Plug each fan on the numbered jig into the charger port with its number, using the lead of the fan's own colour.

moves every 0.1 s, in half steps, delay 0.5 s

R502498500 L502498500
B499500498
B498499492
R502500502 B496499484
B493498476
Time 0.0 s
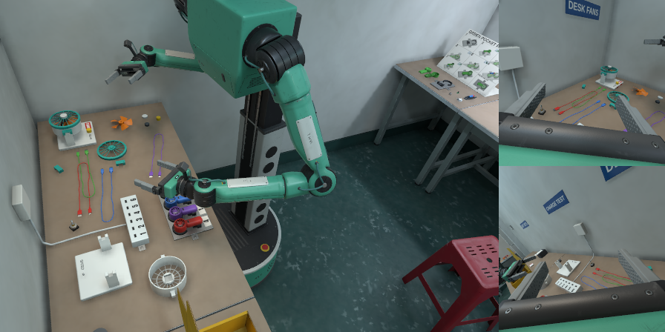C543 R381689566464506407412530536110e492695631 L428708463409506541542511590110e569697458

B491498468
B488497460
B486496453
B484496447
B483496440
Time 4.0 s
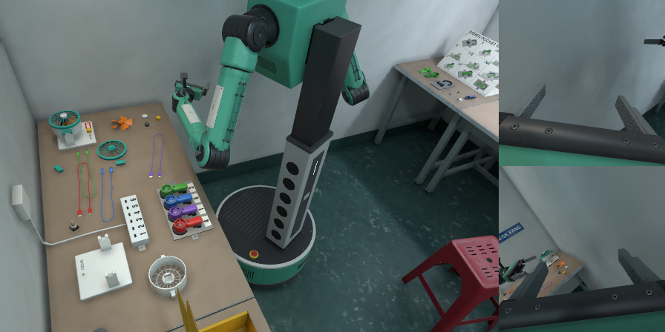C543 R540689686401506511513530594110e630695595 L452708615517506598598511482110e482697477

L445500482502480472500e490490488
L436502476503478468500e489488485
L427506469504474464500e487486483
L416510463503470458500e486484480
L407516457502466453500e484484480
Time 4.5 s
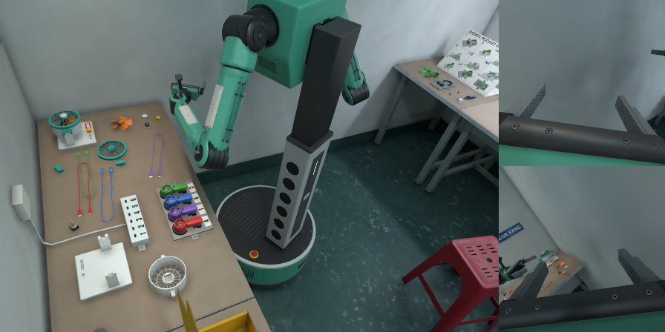C543 R540689686401506511513530594110e630695595 L445708613509503600600497491110e480696476

L401520449503464451500e484482480
L396528440503462449500e484478480
L390534431502458445500e482476478
L390540422503456441500e480476477
L392546415503454439500e480476477
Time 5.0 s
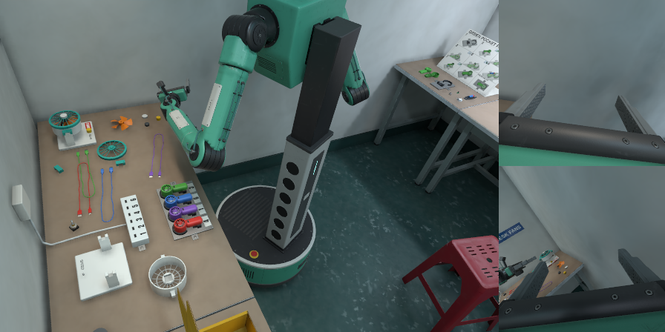C543 R540689686401506511513530594110e630695595 L424710605486502599591462514110e476692471

L398550406503454439500e480474477
L405552401503452439500
L416556397504452437500e480470479
L425556393504450435500e480470479
L436558390506450434500e480468479
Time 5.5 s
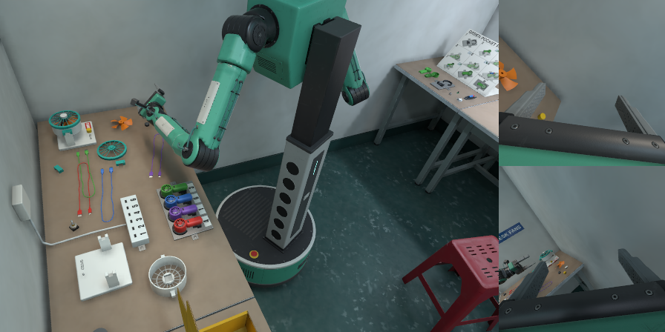C543 R540689686401506511513530594110e630695595 L396720587455515588551424540110e471686465

L450554393508452436500e480468479
L463546400510454439500e480470481
L477540409510456439500e481472484
L486532417511458441500e481470485
L494524427513460443500e480470487
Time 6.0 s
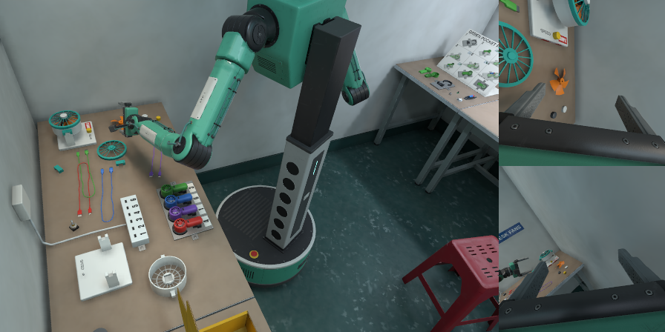C543 R540689686401506511513530594110e630695595 L374735561439544566484412544110e465678460

L500514436512462445500e482472488
L503506448514466448500e482472488
L508500457515470452500
L510492465516472456500
L512486474515476460500
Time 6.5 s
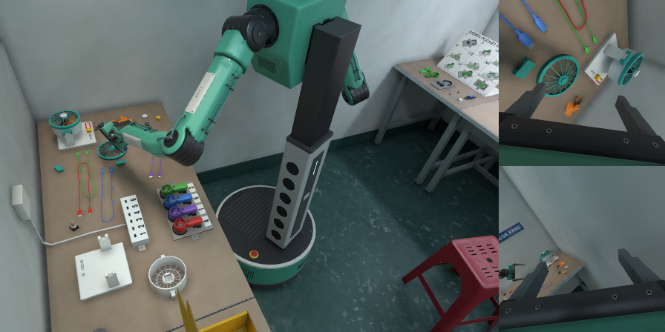C543 R540689686401506511513530594110e630695595 L367746536451572548423438515110e460669455

L513484480514480464500e485476493
L509482486513482470500e485476493
L507480489512484474500e489480495
L508480493511486478500e493486496
L507480495510490482500e493488496
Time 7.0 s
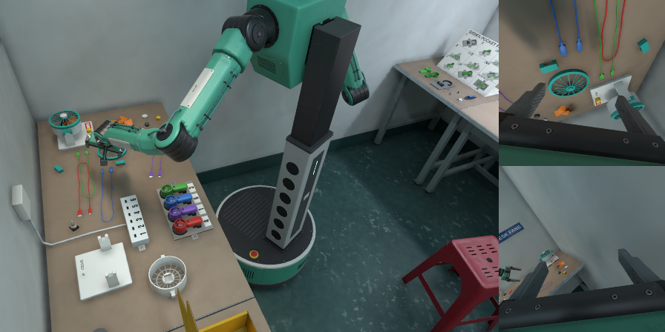C543 R540689686401506511513530594110e630695595 L369745526471582549404474487110e456663453

L507486497507494487500e494492499
L504488499504496491500e496494499
Le498496500
hold
L502498500500500500500
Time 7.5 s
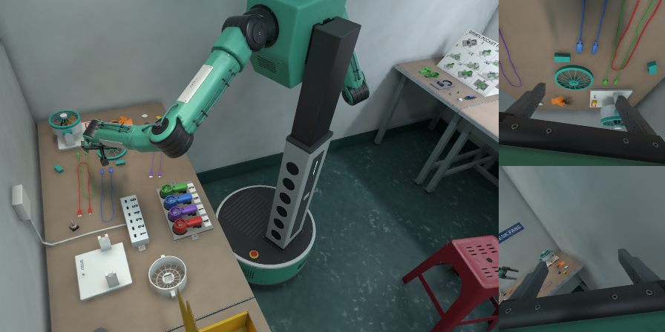C543 R540689686401506511513530594110e630695595 L370741524482582554404497474110e453658451

hold
hold
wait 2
L503494503
hold
hold
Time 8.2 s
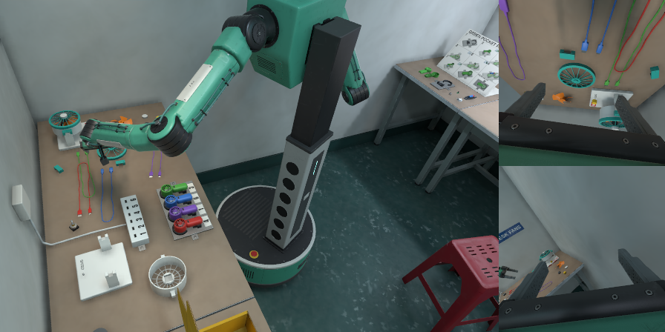C543 R540689686401506511513530594110e630695595 L370740524484582555404500472110e453657451

hold
L504508499500500500489
L504522501500500500460
L502542500500500500462
L502560500502500500460
L504570501502500500469
L502566500500500502479
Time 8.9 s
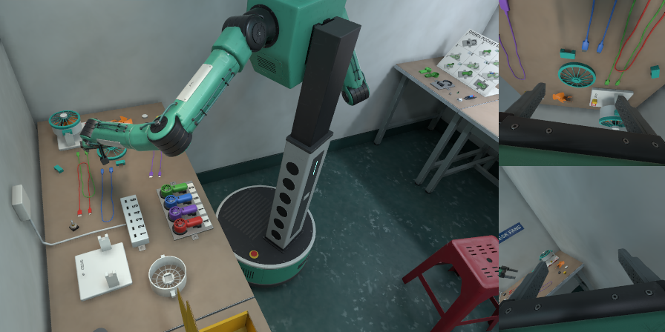C543 R540689686401506511513530594110e630695595 L371741524485582555404500473096e453657451

L502550500
L504534501
L502514500
hold
L502496500
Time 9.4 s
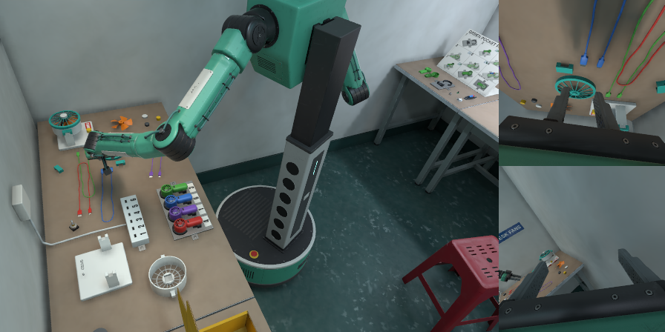C543 R539689686401506511513530594110e630695595 L370755524484582556404500473027e455669458

hold
L502498500
L501508504
L500520508500498500500
L501536515
L502544517
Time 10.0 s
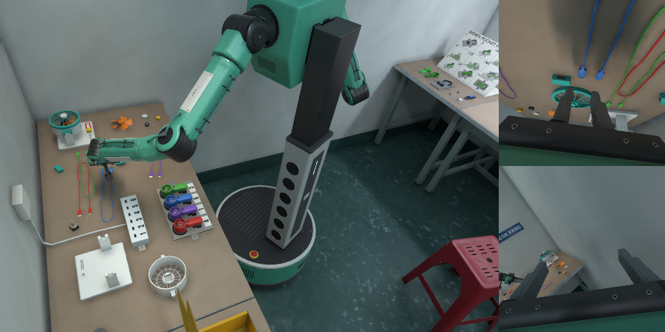C543 R540689686401506511513530594110e630695595 L371760524484582555404500473027e455672461

L500544516
L500536510
L503526505
L503516503
hold
